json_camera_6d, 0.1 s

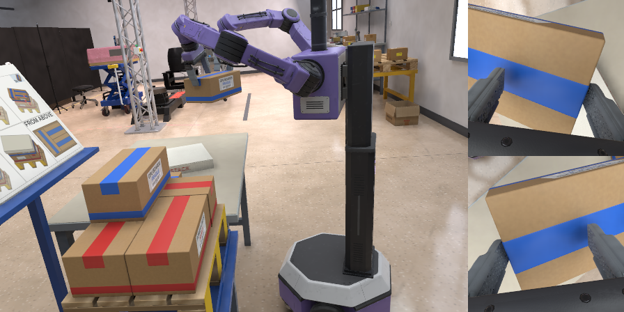R -48 -385 1650, -9 100 2, -50 -2 -87, 94. L -134 -329 1508, 27 77 58, -43 64 -64, 94. Base. Camera 565, -9 -94 -32
{"right": {"position": [-0.048, -0.385, 1.650], "rotation": [0.863, 0.087, -0.497, -0.497, -0.023, -0.867], "gripper": 0.094}, "left": {"position": [-0.134, -0.329, 1.508], "rotation": [0.862, 0.076, -0.502, -0.430, 0.636, -0.641], "gripper": 0.094}, "base": [0.000, 0.000, 0.000]}

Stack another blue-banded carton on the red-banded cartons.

{"right": {"position": [-0.051, -0.372, 1.604], "rotation": [0.741, 0.151, -0.654, -0.648, -0.092, -0.756], "gripper": 0.094}, "left": {"position": [-0.156, -0.325, 1.496], "rotation": [0.734, 0.148, -0.663, -0.582, 0.641, -0.501], "gripper": 0.094}, "base": [0.000, 0.000, 0.000]}
